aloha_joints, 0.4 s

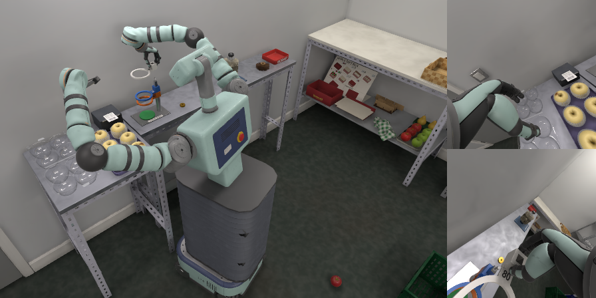R joints 139 39 -120 62 -126 149 -105, 561 -197 1141, 1 -1 -100, -25 -97 0, 23, tips 10 19 104, 17 55 105, 5 56 105. L joints -41 121 87 100 133 -92 69, 468 305 1201, 0 -17 -99, -100 -1 0, 58, tips 12 -4 104, 18 -75 105, 3 -75 106. Torso joints 195. Base. Camera -575 878 1947, 40 -62 -67, -83 -56 1
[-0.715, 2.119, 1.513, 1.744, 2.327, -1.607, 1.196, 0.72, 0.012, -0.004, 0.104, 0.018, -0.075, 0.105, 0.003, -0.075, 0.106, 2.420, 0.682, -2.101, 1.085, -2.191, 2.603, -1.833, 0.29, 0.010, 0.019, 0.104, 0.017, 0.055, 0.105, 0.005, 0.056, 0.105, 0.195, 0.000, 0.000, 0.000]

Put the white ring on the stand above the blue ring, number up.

[-0.715, 2.119, 1.512, 1.743, 2.326, -1.606, 1.194, 0.72, 0.013, -0.004, 0.104, 0.018, -0.074, 0.105, 0.003, -0.074, 0.105, 2.358, 0.702, -2.058, 1.129, -2.190, 2.580, -1.714, 0.10, 0.018, 0.062, 0.082, 0.017, 0.027, 0.091, 0.005, 0.040, 0.098, 0.195, 0.000, 0.000, 0.000]
